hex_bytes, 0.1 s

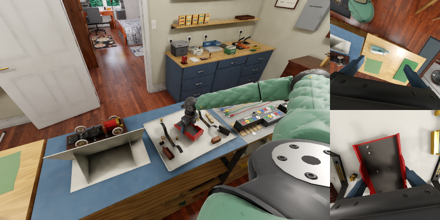R 157 746 657, 0 100 0, 75 0 66, 94. L -768 133 -103, 0 100 0, -83 0 -56, 110. Base. Head -34 41. Camera 789, 0 66 75, 100 0 0

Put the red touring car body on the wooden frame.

8C07297388068058C5416800800800800800800000800800800800800
